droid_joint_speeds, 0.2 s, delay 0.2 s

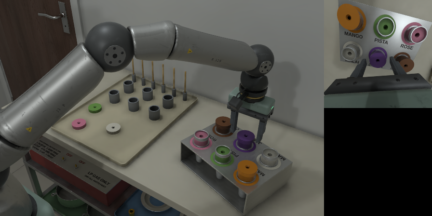R joints 33 48 -4 63 3 69 -37, 581 -377 128, 0 0 -100, 0 100 0, 66. Torso joints 506. Base. Camera -154 -628 735, 66 49 -57, 58 -81 -2

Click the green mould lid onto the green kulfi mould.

[-0.26, -0.37, -0.05, 0.50, 0.03, -0.12, 0.46, 0.40, 0.000, 0.000, 0.000, 0.00]
